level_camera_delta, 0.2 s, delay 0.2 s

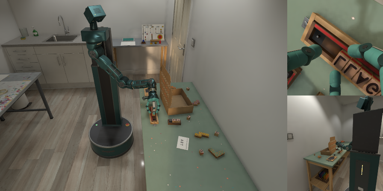R 74 879 1077, 3 89 -45, -5 45 89, 45, tips 0 -31 153, 26 15 153, -27 15 153. Base. Camera 929, 0 55 83, 100 1 0

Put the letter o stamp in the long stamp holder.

R484467499503505494511t500495500i505503500m495503500 B500500500
